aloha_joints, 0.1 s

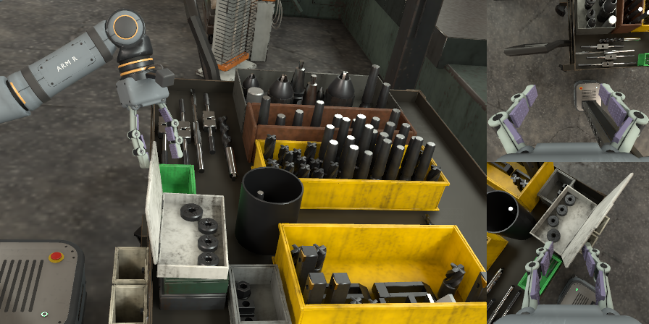R joints -1 28 125 -1 -108 -118, 446 -389 209, 29 -46 -84, -85 -53 0, 54. L joints 18 114 124 113 -76 -149, 419 332 461, 30 -5 -95, -2 -100 4, 106. Torso joints 793. Camera 423 -1257 793, 17 81 -56, 99 -12 12
[0.321, 1.992, 2.168, 1.978, -1.327, -2.607, 1.00, -0.013, 0.493, 2.184, -0.017, -1.880, -2.055, 0.51, 0.793]

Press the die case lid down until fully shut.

[0.318, 2.002, 2.169, 1.984, -1.321, -2.609, 1.00, 0.120, 0.475, 2.024, -0.032, -1.826, -2.121, 0.51, 0.793]
